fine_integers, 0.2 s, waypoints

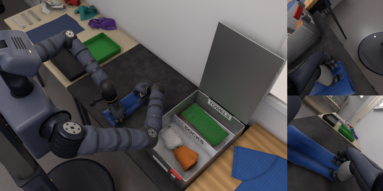R 570 -27 837, 1 15 -99, 6 99 16, 23, tips 15 28 124, 21 66 126, 4 65 125, -13 63 122, -28 68 109. L 375 -33 835, 0 32 -95, 0 95 32, 24, tips 15 -27 124, 21 -66 125, 4 -66 125, -12 -63 122, -28 -67 110. Base. Camera -37 -738 2062, 41 45 -79, 73 -68 -1
57010,-2732,83692,888,31227,2438,2292,1509,2778,12424,2105,6635,12587,391,6505,12521,-1256,6345,12192,-2816,6801,10920,37546,-3309,83477,56,30971,5103,2367,1513,-2749,12441,2098,-6588,12536,414,-6644,12534,-1230,-6294,12183,-2807,-6729,10952,0,0,0

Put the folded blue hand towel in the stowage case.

56960,-3906,83672,884,31349,1280,2440,1497,2737,12407,2087,6657,12501,400,6728,12556,-1205,6688,12195,-2853,6874,10989,37581,-4512,83388,54,31307,2719,2499,1506,-2694,12442,2099,-6652,12544,421,-6702,12542,-1215,-6736,12202,-2796,-6798,10946,-80,0,0
